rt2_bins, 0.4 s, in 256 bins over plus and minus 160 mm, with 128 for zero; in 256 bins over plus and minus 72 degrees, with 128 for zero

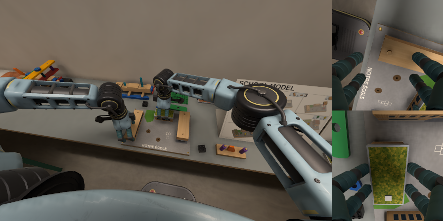R 490 89 64, 0 1 -100, -100 -2 0, 50, tips 18 -32 130, 19 34 131, -19 34 131, -19 -32 131. L 337 223 102, 0 0 -100, 95 31 0, 69, tips 19 42 131, 19 -43 131, -19 -43 131, -19 43 131. Base. Camera 126 15 587, 58 10 -80, 17 -98 0

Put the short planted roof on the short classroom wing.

0 128 128 128 128 128 128 115 129 123 128 128 132 128 128 132 128 128 123 128 128 128 128 128 128 128 97 128 128 128 128 128 128 128 128 128 128 128 128 128 128 128
